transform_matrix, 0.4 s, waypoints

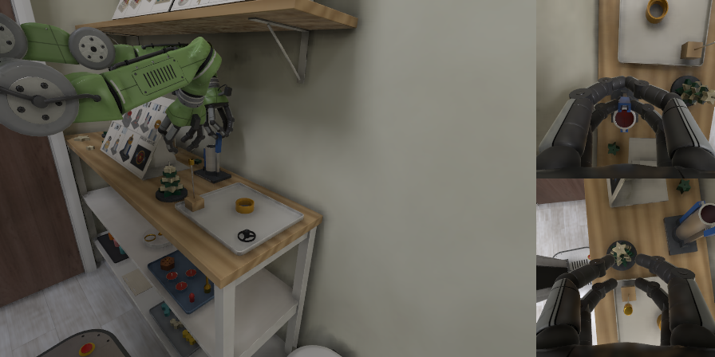R 439 -69 182, 9 50 -86, 99 -17 0, 25, tips 18 -21 147, 18 20 147, -18 20 147, -18 -20 146. L 623 -41 175, -2 -35 -94, -100 7 0, 0, tips 18 4 145, 18 -6 145, -18 -14 146, -18 12 146. Base. Camera 19 -691 403, 74 54 -40, 61 -79 7
right matrix: 0.148 0.985 0.086 0.439 0.851 -0.171 0.497 -0.069 0.504 -0.001 -0.863 0.182; gripper: 0.025; thumb: 0.018 -0.021 0.147; index: 0.018 0.020 0.147; middle: -0.018 0.020 0.147; ring: -0.018 -0.020 0.146
left matrix: -0.070 -0.997 -0.024 0.623 -0.933 0.074 -0.353 -0.041 0.354 -0.003 -0.935 0.175; gripper: 0.000; thumb: 0.018 0.004 0.145; index: 0.018 -0.006 0.145; middle: -0.018 -0.014 0.146; ring: -0.018 0.012 0.146
base: 0.000 0.000 0.000

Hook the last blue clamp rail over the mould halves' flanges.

right matrix: 0.148 0.985 0.086 0.439 0.851 -0.171 0.497 -0.069 0.505 -0.001 -0.863 0.182; middle: -0.018 0.021 0.146
left matrix: -0.070 -0.997 -0.022 0.624 -0.932 0.073 -0.354 -0.035 0.354 -0.004 -0.935 0.174; thumb: 0.018 -0.013 0.134; index: 0.018 0.022 0.128; middle: -0.018 0.015 0.130; ring: -0.018 -0.017 0.129
